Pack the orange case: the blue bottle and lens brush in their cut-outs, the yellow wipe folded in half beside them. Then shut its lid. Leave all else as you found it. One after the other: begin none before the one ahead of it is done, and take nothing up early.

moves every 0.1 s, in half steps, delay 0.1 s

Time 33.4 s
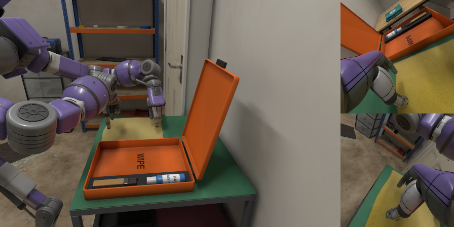C524 R443603455500600500491500600043t515507625i515586625m506544574r490540566e428559360 L489603457500600499466501594042t515493624i515414626m506456574r490459566e415569502

hold
hold
hold
hold
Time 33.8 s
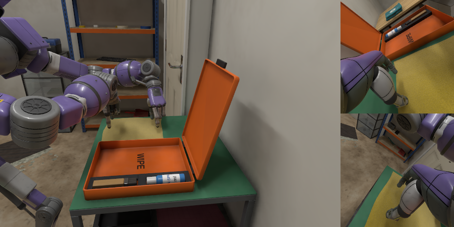C524 R443603456500600500491500600043t515507625i515586625m506544574r490540566e428558361 L489603458500600499466501594042t515493624i515414626m506456574r490459566e415569502

R500522500e500500498 L500522500
R500542500e500500500 L500542500
R500544498e498506500 L500546500
R500534500e496510502 L500534500
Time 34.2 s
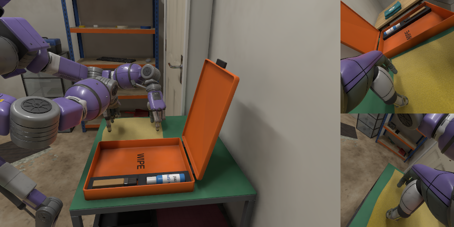C524 R443609456500600500491500600043t515507625i515586625m506544574r490540566e428558361 L489609458500600499466501594042t515493624i515414626m506456574r490459566e414571501

R500520500 L500518498
hold
Rt500501500
hold
Lt506492500i506506499
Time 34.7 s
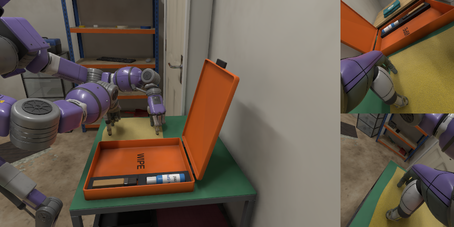C524 R443611456500600500491500600044t515507624i515586625m506544574r490540566e428559361 L489611458500600499466501594043t515493624i515414626m506456574r490459566e414572501

Lt506476500i506514500
Lt504477501i506512501
Rt500502500 L500502500t502477500i503509501
Lt502477497i501511499
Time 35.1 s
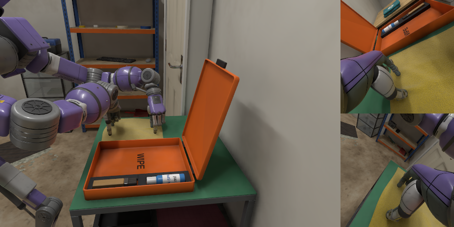C524 R443611456500600500491500600044t515506624i515586625m506544574r490540566e428559361 L489611458500600500466500594019t519476626i523427626m506456574r490459566e414571501

Li499512499
Li499512498
Li498511498
Rt500502500i499500500 Lt500498500i499512497
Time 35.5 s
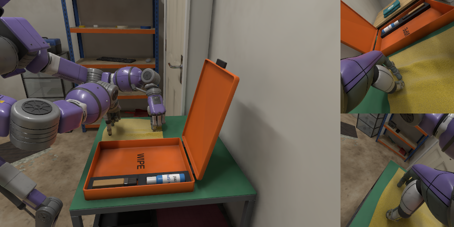C524 R443611456500600500491500600044t515507624i515587625m506544574r490540566e428559361 L489612458500600499466501594000t521457623i522442625m506456574r490459566e414572501

Li499511497
hold
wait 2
Rt506507500i507494500
Rt505523501i506486501
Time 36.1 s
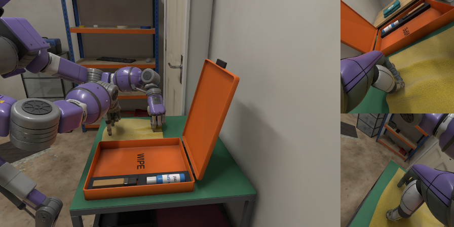C524 R443611456500600500491500600044t515507624i515586625m506544574r490540566e428559361 L489611458500600499466501594000t521458624i521447624m506456574r490459566e414572501

Rt504524501i506487501
Rt502525500i503488500
Rt503528497i501488499
Rt503527496i500488498
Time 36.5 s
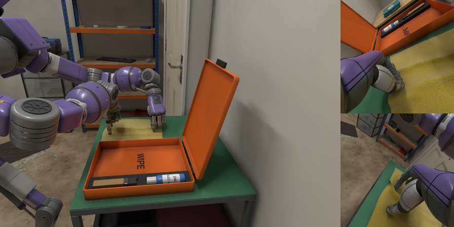C524 R443611455501600499491501600024t518519627i522572626m506544574r490540566e428559361 L489611458500600500466501594000t521458624i521447624m506456574r490459566e414572501

Ri499489498
Ri499489498
Rt501509498i499490498
Ri499490497
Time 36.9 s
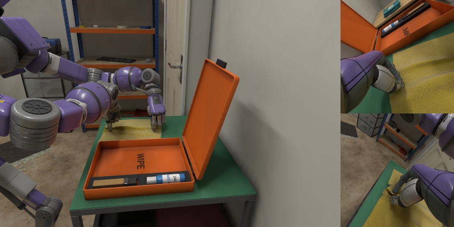C524 R443611455500600500491500600000t520540624i521557624m506544574r490540566e428559361 L489611458500600499466501594000t521458624i521447624m506456574r490459566e414572501

Ri499492498
hold
R500504500t501505498
hold
R500500500i500494497 L500496500
R500488498 L500486500
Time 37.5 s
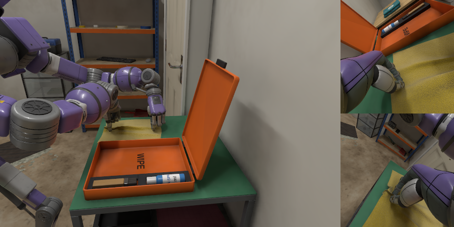C524 R443611456500600500491500600000t520539624i521553624m506544574r490540566e428559361 L489611458500600499466501594000t521458624i521447624m506456574r490459566e414571501

R500472498 L502470500
R500458500 L502458500
R498452500 L502452500
R500456500 L500458500
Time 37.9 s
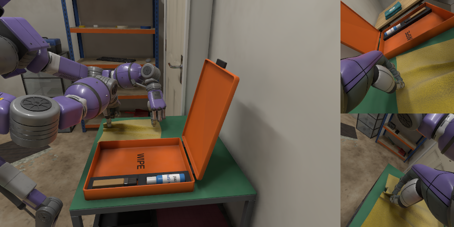C524 R443604456501600500491500600000t520539624i521553624m506544574r490540566e429556360 L490604458500600499466501594000t521458624i521447624m506456574r490459566e415569502

R500466500 L500466500
R500484500500498502500 L500484500
hold
R500500500500500500500 L500500500
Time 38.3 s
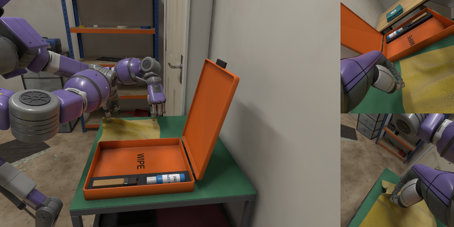C524 R443599456500600500490500600000t520539624i521553624m506544574r490540566e430554360 L490599458500600499466501594000t521458624i521447624m506456574r490459566e416567502

hold
hold
hold
R500504500 L498508500t494509500i495493501
R500510500 L496514500t494515501i494486502
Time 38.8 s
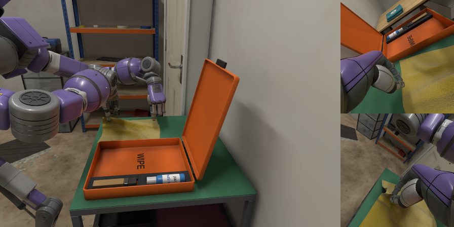C524 R443599456500600500491500600000t520539624i521553624m506544574r490540566e430554360 L490599458500600499466501594000t521459624i521447624m506456574r490459566e416568502

R500512500 L494516500t496519501i497482502
R500510500 L494514500t499519500i498481500
R500510502 L494514500t500518500i499482500
R500510500 L494516500t500515500i499485500
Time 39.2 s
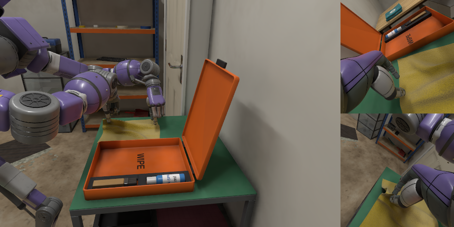C524 R443601456500600500491500600000t520539624i521553624m506544574r490540566e429555360 L488602458500600499466501594024t515480625i516426625m506456574r490459566e414569503

R500510500 L494516500
R500510500 L496514500
R500510500 L498508500
R500510500
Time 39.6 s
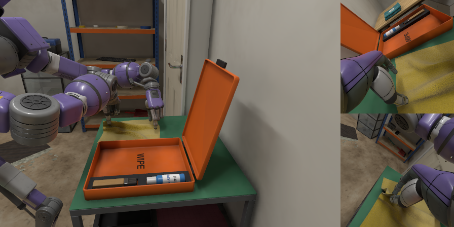C524 R443603456500600500491500600000t520539624i521553624m506544574r490540566e429556360 L487605458500600499466501594042t515492625i515414626m506456574r490459566e413570503

R500512500
R500512500
R500510500
R502510500e500498500
